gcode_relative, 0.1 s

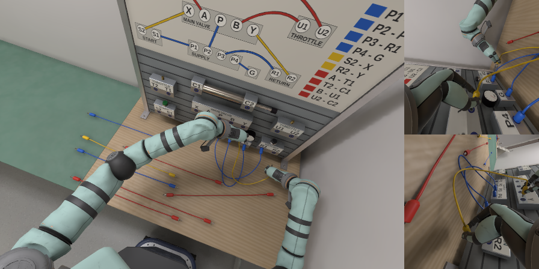R 633 -323 53, 56 -16 -82, 25 97 -1, 3, tips 13 28 104, 14 50 105, 6 37 54. L 661 -136 192, 57 -21 -79, 2 97 -25, 2, tips 13 -28 104, 13 -50 106, 6 -37 55. Base. Camera 256 -41 809, 50 7 -86, 31 -94 11

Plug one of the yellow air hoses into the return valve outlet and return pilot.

T1 G91 G1 X5.6 Y3.2 Z7.1 A-0.4 B0.2 C3.5 S0.0
T2 G91 G1 X0.0 Y0.0 Z0.0 A0.0 B0.0 C0.0 S0.0
